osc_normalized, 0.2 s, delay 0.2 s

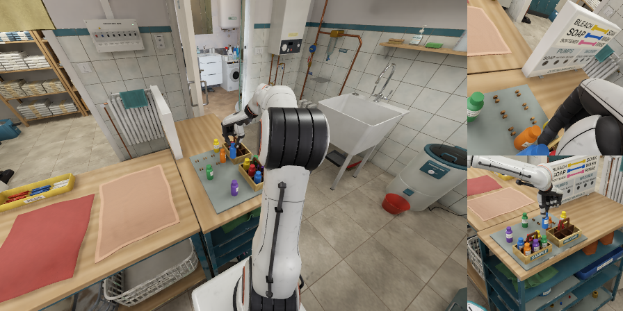R 619 -193 167, 0 0 -100, 85 53 0, 7, tips 21 45 176, 22 84 178, 9 62 93, -14 58 82, -31 59 74. Base. Camera 16 117 670, 67 -35 -65, -46 -89 0

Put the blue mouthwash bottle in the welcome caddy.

[0.039, -0.048, -0.018, 0.000, -0.008, 0.043, 1.00, 0.000, 0.000, 0.000, 0.000, 0.000, 0.000, 0.000, 0.000, 0.000, -0.006, 0.010, -0.008, 0.000, 0.000, 0.000, 0.000, 0.000, 0.000]
